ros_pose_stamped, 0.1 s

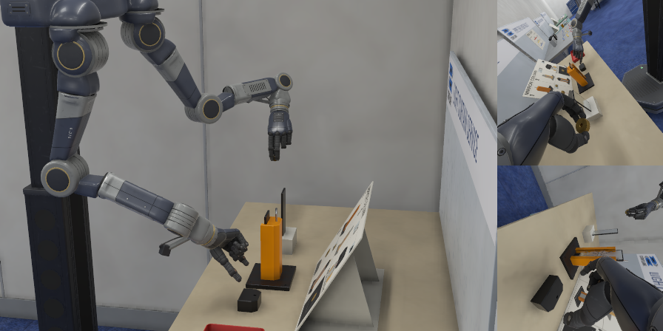R 420 -91 99, 63 0 -77, 0 100 0, 54, tips 15 -1 124, 15 94 126, 6 42 71, -10 41 62, -21 40 56. L 421 439 254, 0 0 -100, -14 99 0, 21, tips 14 -27 124, 23 -64 125, 6 -64 125, -10 -43 56, -22 -42 51. Base. Camera 773 -1722 871, -19 94 -29, 98 19 -1
right_pose: {position: {x: 0.4199, y: -0.0912, z: 0.0987}, orientation: {x: -0.003, y: 0.942, z: -0.001, w: 0.337}}
right_gripper: {position: 0.0537}
right_thumb: {thumb_x: 0.0154, thumb_y: -0.0007, thumb_z: 0.1243}
right_index: {index_x: 0.0153, index_y: 0.0936, index_z: 0.1255}
right_middle: {middle_x: 0.0061, middle_y: 0.0424, middle_z: 0.0713}
right_ring: {ring_x: -0.0100, ring_y: 0.0411, ring_z: 0.0619}
right_little: {little_x: -0.0215, little_y: 0.0396, little_z: 0.0558}
left_pose: {position: {x: 0.4208, y: 0.4387, z: 0.2537}, orientation: {x: -0.071, y: 0.997, z: -0.002, w: 0.000}}
left_gripper: {position: 0.0214}
left_thumb: {thumb_x: 0.0135, thumb_y: -0.0274, thumb_z: 0.1243}
left_index: {index_x: 0.0228, index_y: -0.0635, index_z: 0.1249}
left_middle: {middle_x: 0.0056, middle_y: -0.0640, middle_z: 0.1250}
left_ring: {ring_x: -0.0105, ring_y: -0.0429, ring_z: 0.0559}
left_little: {little_x: -0.0221, little_y: -0.0422, little_z: 0.0511}
base: {forward: 0.0000, left: 0.0000, turn_left: 0.000}

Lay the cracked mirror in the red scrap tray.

right_pose: {position: {x: 0.4176, y: -0.0761, z: 0.1472}, orientation: {x: -0.003, y: 0.942, z: -0.001, w: 0.337}}
right_gripper: {position: 0.0542}
right_thumb: {thumb_x: 0.0155, thumb_y: -0.0016, thumb_z: 0.1243}
right_index: {index_x: 0.0153, index_y: 0.0939, index_z: 0.1255}
right_middle: {middle_x: 0.0061, middle_y: 0.0434, middle_z: 0.0742}
right_ring: {ring_x: -0.0100, ring_y: 0.0418, ring_z: 0.0636}
right_little: {little_x: -0.0215, little_y: 0.0396, little_z: 0.0578}
left_pose: {position: {x: 0.4214, y: 0.4387, z: 0.2538}, orientation: {x: -0.071, y: 0.997, z: -0.002, w: 0.000}}
left_gripper: {position: 0.0063}
left_thumb: {thumb_x: 0.0165, thumb_y: -0.0484, thumb_z: 0.1173}
left_index: {index_x: 0.0210, index_y: -0.0518, index_z: 0.1210}
left_middle: {middle_x: 0.0056, middle_y: -0.0542, middle_z: 0.1209}
left_ring: {ring_x: -0.0102, ring_y: -0.0424, ring_z: 0.0559}
left_little: {little_x: -0.0215, little_y: -0.0413, little_z: 0.0507}
base: {forward: 0.0001, left: 0.0000, turn_left: 0.000}
